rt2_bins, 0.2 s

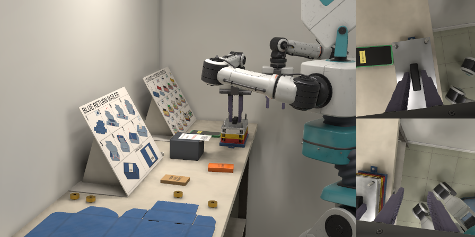R 421 -110 148, 0 0 -100, -82 -58 0, 54. L 503 50 99, 11 -16 -98, -82 -58 0, 26. Base. Camera -861 1591 561, 73 -65 -22, -66 -75 1

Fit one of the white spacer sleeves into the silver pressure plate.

0 128 128 128 128 128 128 147 132 135 148 126 127 134 204 128 128 128
